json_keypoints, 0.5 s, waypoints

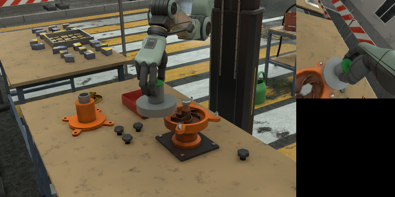R 739 189 1027, -1 0 -100, 96 27 -1, 45, tips 20 23 149, 30 87 150, 7 87 149, -13 52 68. Base. Camera 1483 853 1440, -66 -62 -41, -67 74 -5
{"arm": {"points": [739.6, 189.3, 1147.2, 707.4, 180.3, 1027.5, 769.8, 197.5, 1027.0], "thumb": [19.7, 23.0, 148.5], "index": [30.4, 87.2, 149.6], "middle": [7.5, 86.6, 149.5], "ring": [-13.3, 51.6, 68.0]}, "base": [0.0, 0.0, 0.000]}

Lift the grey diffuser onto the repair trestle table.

{"arm": {"points": [805.2, 164.4, 1040.7, 781.4, 158.6, 920.6, 830.1, 169.7, 920.8], "thumb": [22.4, 54.8, 140.3], "index": [28.7, 71.6, 145.9], "middle": [7.3, 71.3, 144.5], "ring": [-13.3, 51.7, 68.0]}, "base": [0.2, 0.0, 0.000]}
